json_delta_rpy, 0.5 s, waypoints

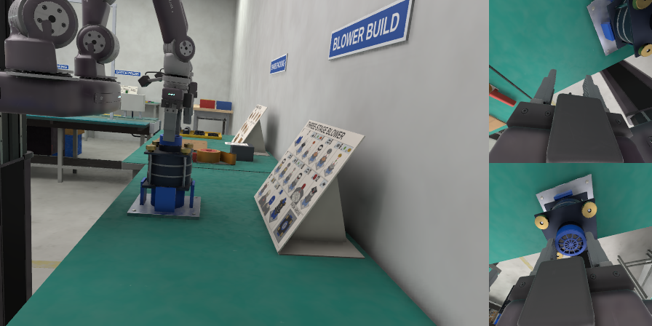R 304 1 200, -3 1 -100, -10 -100 0, 58. L 309 201 224, 1 0 -100, -68 -73 0, 54. Base. Camera 392 -994 326, 11 98 -18, 99 -10 9

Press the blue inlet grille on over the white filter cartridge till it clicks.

{"right": {"position": {"x": -0.9, "y": -0.1, "z": -5.7}, "rotation": {"roll": 0.1, "pitch": 0.2, "yaw": 0.0}, "grip": 0.51}, "left": {"position": {"x": 0.0, "y": -0.1, "z": -0.1}, "rotation": {"roll": 0.1, "pitch": 0.1, "yaw": 0.0}}}
